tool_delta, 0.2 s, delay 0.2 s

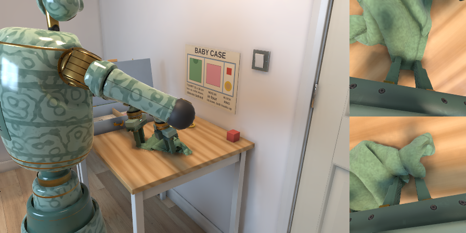R -20 570 1092, 21 97 16, 58 1 -82, 28. L -156 572 1162, 16 99 -6, -38 0 -93, 27. Base. Camera 592, 0 36 93, 100 0 0

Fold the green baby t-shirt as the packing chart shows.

R500500502 L499499502500500500503 B500500500
